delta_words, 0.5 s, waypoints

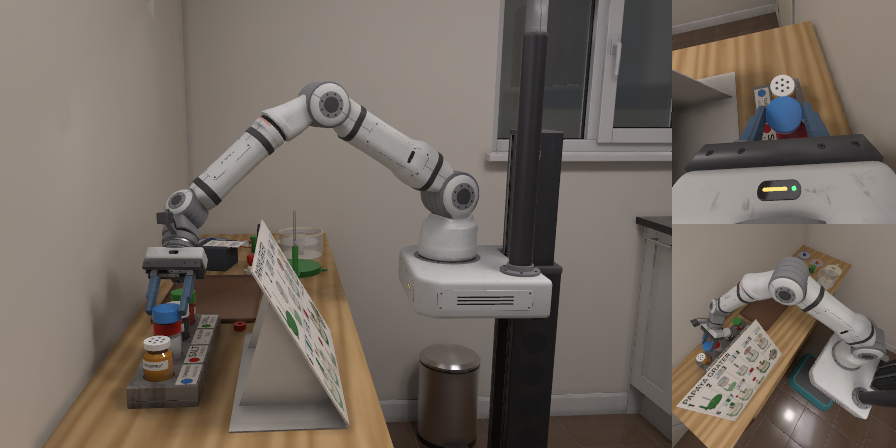R -311 372 1076, -2 70 -72, -100 1 4, 51. Base. Camera 513, 0 19 98, 100 -1 0

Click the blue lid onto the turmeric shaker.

R down 6 near 57 close 10 B500500500
